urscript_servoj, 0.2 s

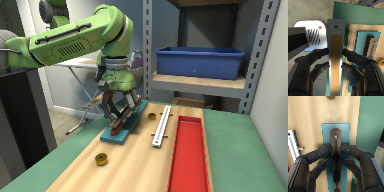R joints -13 -19 53 72 130 135 -32, 443 -111 60, 0 0 -100, -100 8 0, 14, tips 18 -14 144, 18 16 145, -18 16 145, -18 -15 145. L joints -29 -30 53 90 119 149 -36, 354 46 91, 0 0 -100, 100 -7 0, 24, tips 18 19 145, 18 -21 146, -18 -21 146, -18 19 145. Torso joints 805. Base. Camera 598 -518 297, -18 91 -37, 98 19 -1
servoj([-0.2345, -0.3328, 0.9217, 1.2618, 2.2694, 2.3488, -0.5582]) # right
rq_move(226) # right
set_thumb([0.018, -0.014, 0.144]) # right
set_index([0.018, 0.016, 0.145]) # right
set_middle([-0.018, 0.016, 0.145]) # right
set_ring([-0.018, -0.015, 0.145]) # right
servoj([-0.5055, -0.5184, 0.9258, 1.5712, 2.0798, 2.6005, -0.6310]) # left
rq_move(206) # left
set_thumb([0.018, 0.019, 0.145]) # left
set_index([0.018, -0.021, 0.146]) # left
set_middle([-0.018, -0.021, 0.146]) # left
set_ring([-0.018, 0.019, 0.145]) # left
set_torso([0.805])
set_base([0.000, 0.000, 0.0000])

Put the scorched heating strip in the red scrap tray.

servoj([-0.2362, -0.3422, 0.9534, 1.2596, 2.2447, 2.3855, -0.5814]) # right
rq_move(254) # right
set_thumb([0.019, 0.023, 0.117]) # right
set_index([0.018, -0.037, 0.098]) # right
set_middle([-0.018, -0.037, 0.099]) # right
set_ring([-0.018, 0.037, 0.099]) # right
servoj([-0.5046, -0.5188, 0.9261, 1.5721, 2.0808, 2.6008, -0.6316]) # left
rq_move(235) # left
set_thumb([0.018, -0.021, 0.117]) # left
set_index([0.018, 0.035, 0.100]) # left
set_middle([-0.018, 0.035, 0.100]) # left
set_ring([-0.018, -0.034, 0.101]) # left
set_base([0.000, 0.000, -0.0001])
